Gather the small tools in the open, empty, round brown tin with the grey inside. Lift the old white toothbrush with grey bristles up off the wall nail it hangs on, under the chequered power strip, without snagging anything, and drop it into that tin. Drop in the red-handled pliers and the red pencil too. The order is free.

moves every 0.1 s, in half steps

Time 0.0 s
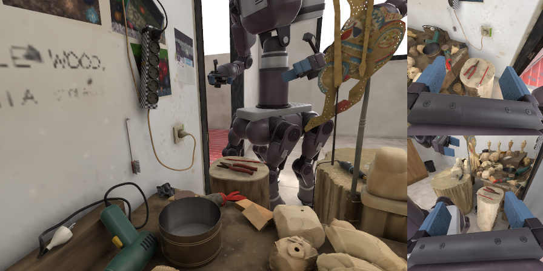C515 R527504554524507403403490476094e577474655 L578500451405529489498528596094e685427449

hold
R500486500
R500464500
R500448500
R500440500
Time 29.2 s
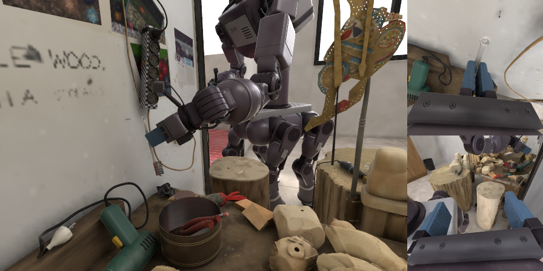C515 R527516554524507403403490476094e567487664 L464536382415549518521501598007e555511444

L518510476491472477500
L520510477491472477500
L521508475492474476500
L521508475492474476500
L523510477491472477500
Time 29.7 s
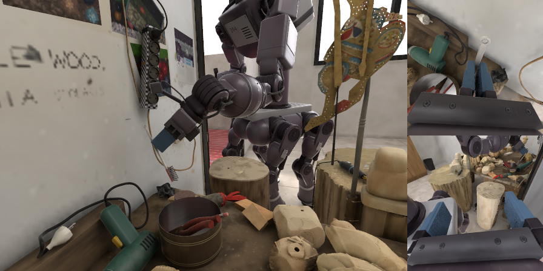C515 R527515554524507403403490476094e567487664 L469538375426567492496507600007e558513446

L524510475491472477500
L525512466492474476500
L526514457492476476500
L525518447493478478500
L522518440494482484500
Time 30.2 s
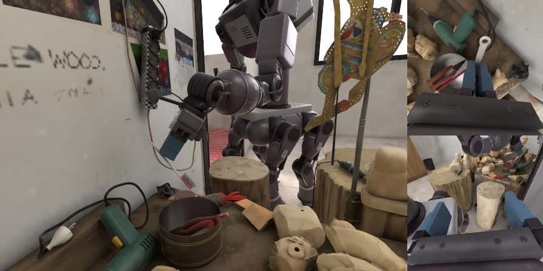C515 R527516554524507403403490476094e567487664 L476542364447579471475518595007e556511445

L517514449495486490500
L513510466497490493500
L505504484
hold
hold
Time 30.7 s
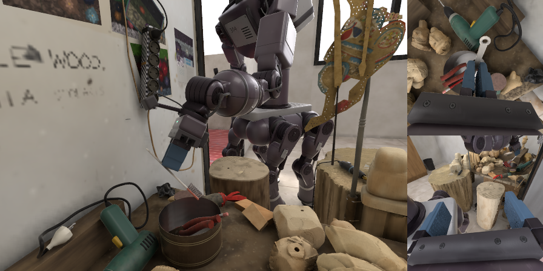C515 R527516554524507403403490476094e567487664 L478544356454581465469522592007e554509441

hold
L502520504
L506540506
L511556505
L512560500
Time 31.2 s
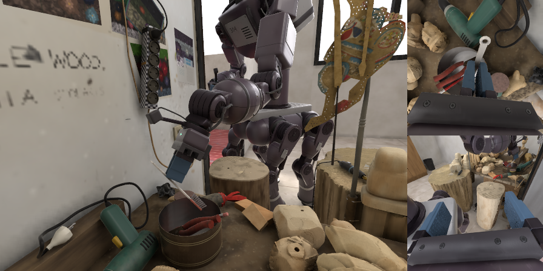C515 R527516554524507403403490476094e567487664 L480553357454581465469522593007e555510442

L513560502
L512554500
L509542501
L506528502
L504514501
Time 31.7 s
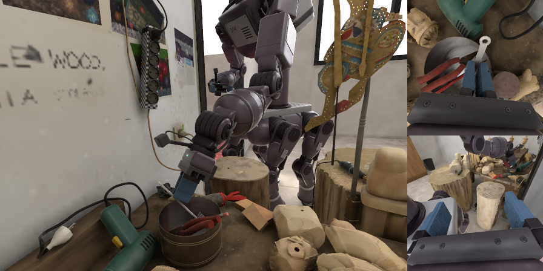C515 R527515554524507403403490476094e567487664 L482565357453581465469522593007e555510442

L502506501501500498500
hold
hold
L500500500500500500522
hold
hold
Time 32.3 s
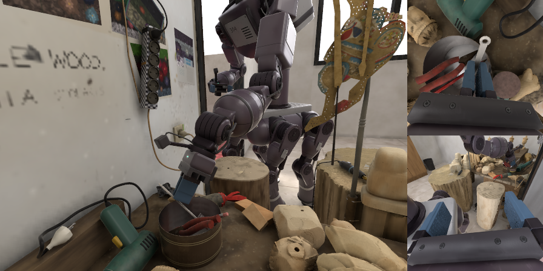C515 R527516554524507403403490476094e567487664 L482565357454582466469522593007e555509442

hold
hold
hold
L500496500
L502476501
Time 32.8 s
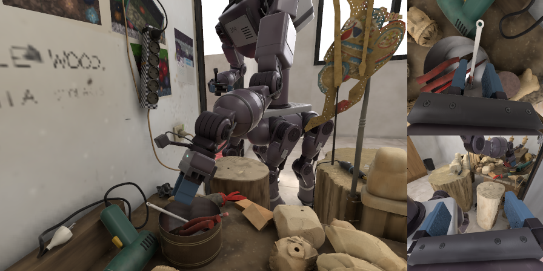C515 R527516554524507403403490476094e567487664 L482564357454582466469522593029e555509442

L508454505
L520434520e537520524
L535430542
L548444562500500500500
L554464574
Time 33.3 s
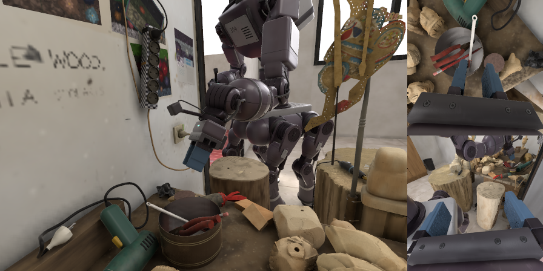C515 R527516554524507403403490476094e567487664 L491549368454582465469522593029e565516450

L554480571
L544484560
L533490545
L521494530e527508525
L512498515
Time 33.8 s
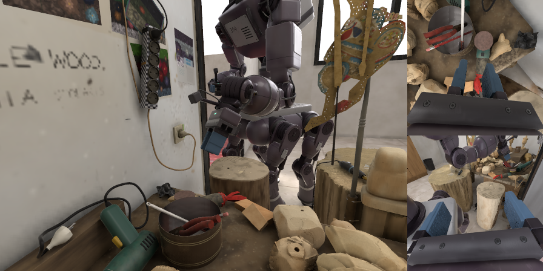C515 R527516554524507403403490476094e567487664 L501545380454582465469522593029e576521463

hold
hold
hold
hold
hold
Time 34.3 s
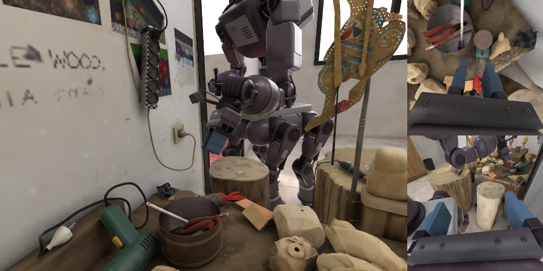C515 R527516554524507403403490476094e567487664 L501545381454582465469522593029e577521464

hold
hold
hold
hold
hold
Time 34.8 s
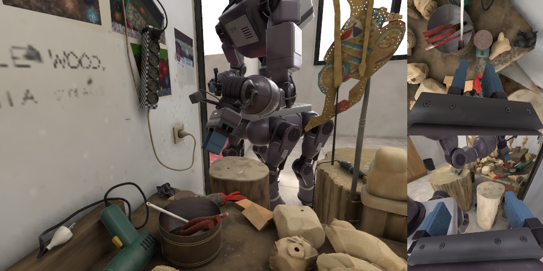C515 R527516554524507403403490476094e567487664 L501545381454582465469522593029e577521464

done
